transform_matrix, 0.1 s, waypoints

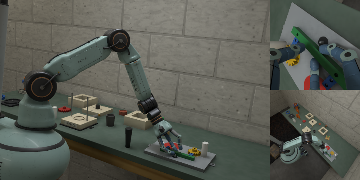R 386 -453 39, -1 -67 -74, 2 74 -67, 28, tips 0 -29 147, 17 8 147, -16 9 147. Base. Camera -798 -892 606, 84 49 -23, 51 -86 7
matrix: -1.000 0.018 -0.005 0.386 0.017 0.743 -0.669 -0.453 -0.009 -0.669 -0.743 0.039; gripper: 0.028; thumb: 0.000 -0.029 0.147; index: 0.017 0.008 0.147; middle: -0.016 0.009 0.147
base: 0.000 0.000 0.000

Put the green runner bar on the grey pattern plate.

matrix: -1.000 0.013 -0.004 0.386 0.012 0.743 -0.669 -0.453 -0.006 -0.669 -0.743 0.043; gripper: 0.045; thumb: 0.000 -0.030 0.147; index: 0.026 0.014 0.146; middle: -0.027 0.015 0.147
base: 0.001 0.001 0.000
